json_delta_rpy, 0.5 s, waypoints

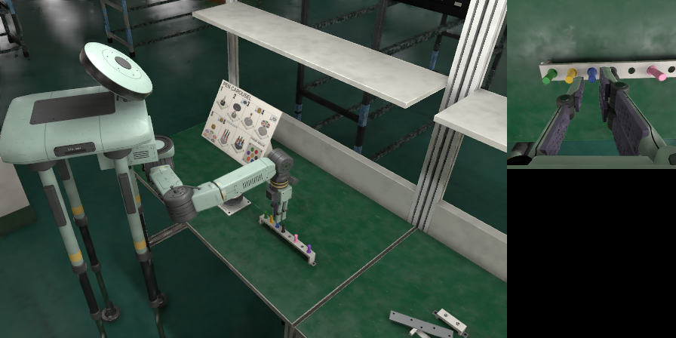R 620 -284 903, 0 0 -100, 37 -93 0, 20. Base. Camera 199 -1408 2013, 22 77 -60, 96 -28 0

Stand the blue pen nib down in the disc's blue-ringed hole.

{"arm": {"position": {"x": 0.1, "y": 0.0, "z": -29.4}, "grip": 0.06}}
